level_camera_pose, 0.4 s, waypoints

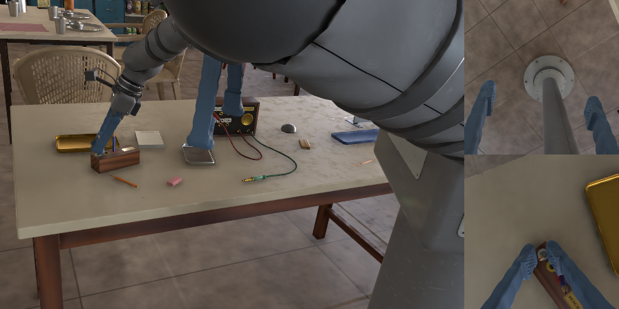R -288 478 1014, -41 91 -11, -25 1 97, 15. L 5 209 560, 0 100 0, 29 0 96, 124. Camera 545, 5 42 91, 99 -11 0
R428620504459591489475501597015 L501552390500600500529500596124

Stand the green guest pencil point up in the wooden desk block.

R428617504459590489475500597016
